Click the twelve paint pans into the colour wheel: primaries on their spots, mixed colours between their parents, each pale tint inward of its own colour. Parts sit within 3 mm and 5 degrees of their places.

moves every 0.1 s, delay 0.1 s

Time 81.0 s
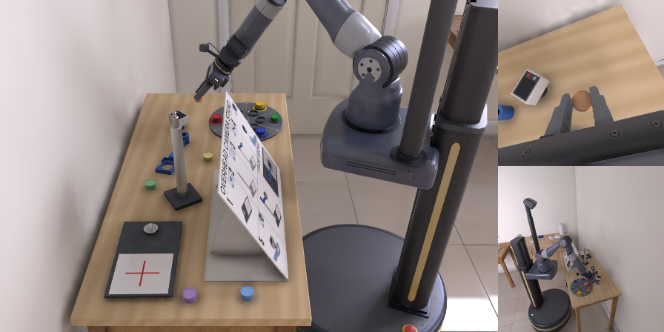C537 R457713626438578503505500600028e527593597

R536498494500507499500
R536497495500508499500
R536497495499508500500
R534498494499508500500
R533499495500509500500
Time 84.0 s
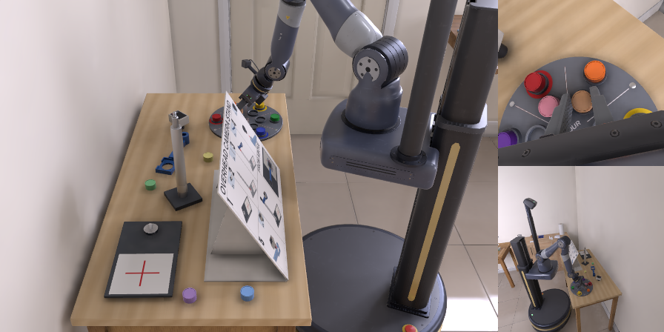C537 R489724622445580523539500592028e530593600

hold
R501498499
hold
R501496500
R501488500
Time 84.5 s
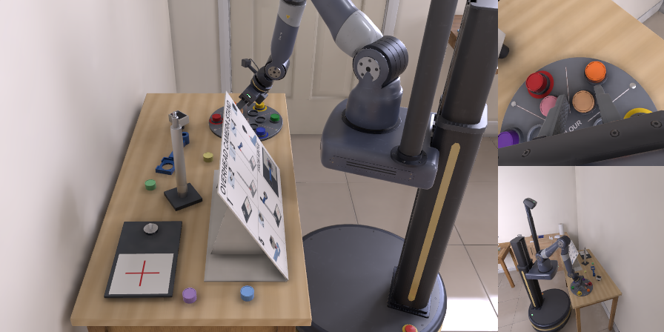C537 R489723622445580523539500592040e530592600

R498481494500497500500
R494478484500493500500
R489482470500488500500
R485491457500482499500
R483498449499479498500
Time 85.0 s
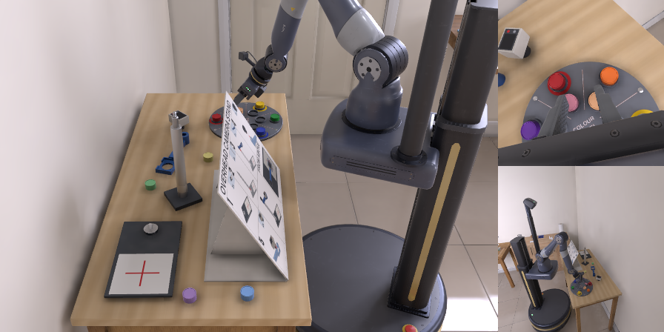C537 R486714615443580518529500596040e533584593

R483501447499478498500
R483501445499478498500
R483500443499477499500
R483498445500478499500
R483497446500478500500
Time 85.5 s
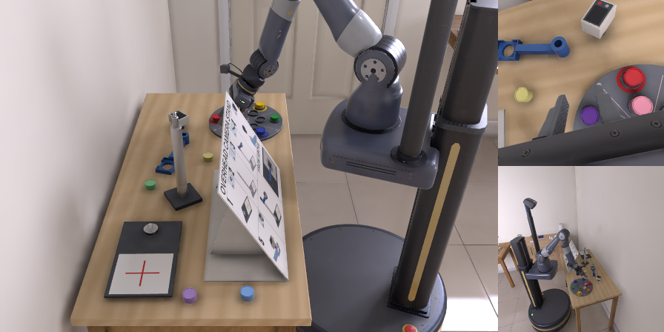C537 R476714585443582493488500599040e526583581

R485499449500479500500
R488503455500481499500
R490508465500484499500
R493513475500488499500
R497511486500493499500
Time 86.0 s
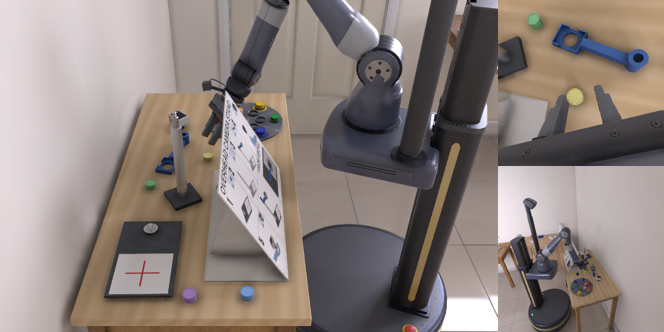C537 R468715560451583474453499588040e520585569

R499505494
hold
hold
R501499501
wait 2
R501499501
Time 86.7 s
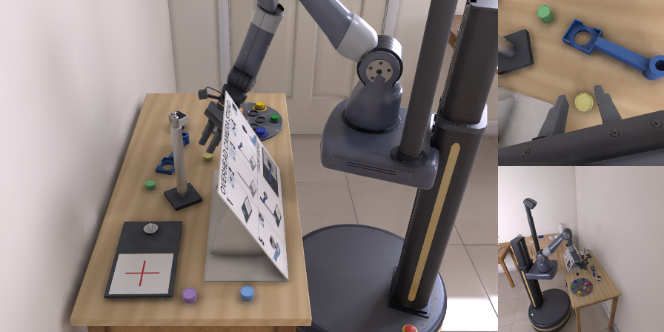C537 R467719556453584472448500585040e517588567

hold
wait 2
R501509500500500500512
R501518499
R500518499
R500511500
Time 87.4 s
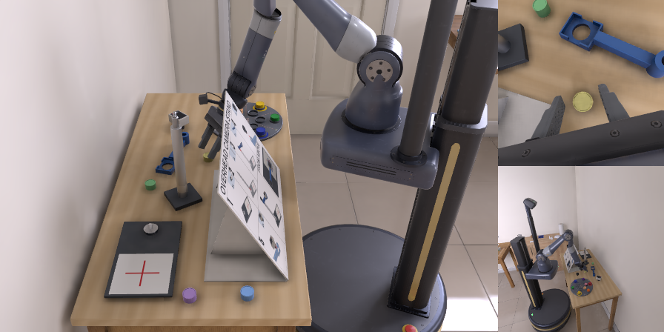C537 R467724556454584471448500585052e514591568

R501505500
hold
hold
R501500501500500500460
R501500501500500500460
R501499500500500500460
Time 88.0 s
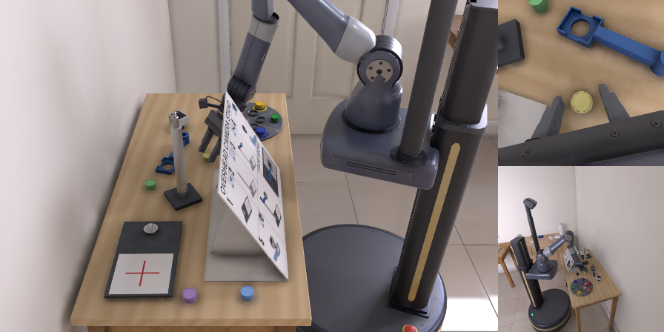C537 R467726556454584472448500585049e512594568

R501499500500500500460
hold
hold
R501498500
R501491500
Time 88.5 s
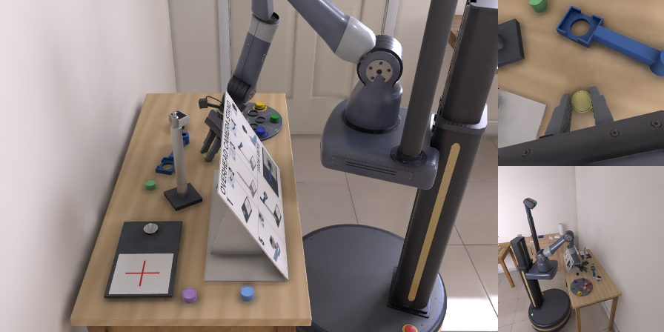C537 R467726556454584472448500585028e512594568

R502483501
R506475509500502501500
R512471519500505501500
R521475534500509501500
R529484546500512501500
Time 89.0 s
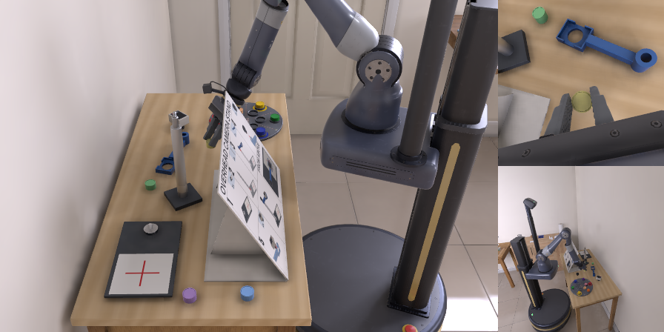C537 R470716560452584473451499587028e520585570

R532494553500515500500
R533500555500516498500
R534502556500516498500
R534500556500516499500
R534498555500517500500
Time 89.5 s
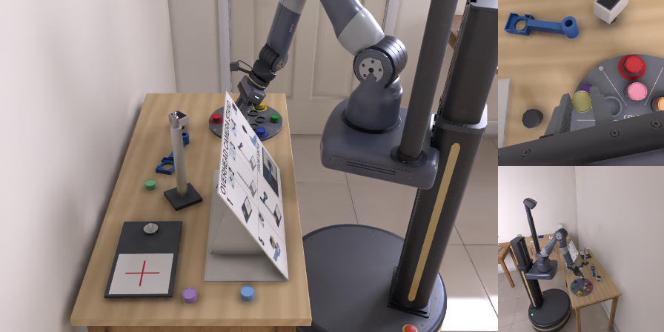C537 R489713591447584488479500598028e533580586

R533497554501517500500
R531499549501515500500
R527503541501512500500
R520509531501509500500
R513513521500506500500
